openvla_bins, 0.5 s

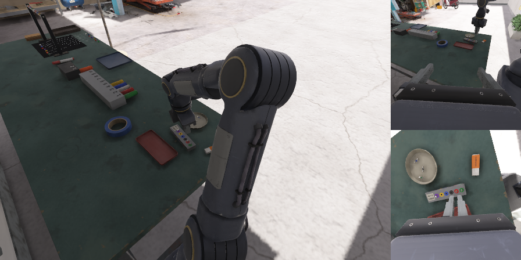R -34 -3 755, 9 60 79, 42 70 -58, 8. L -409 197 359, 34 -31 89, 91 36 -22, 110. Camera 630, 0 -71 -70

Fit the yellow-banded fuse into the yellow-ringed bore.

130 144 149 139 147 71 20 128 128 128 128 128 128 255
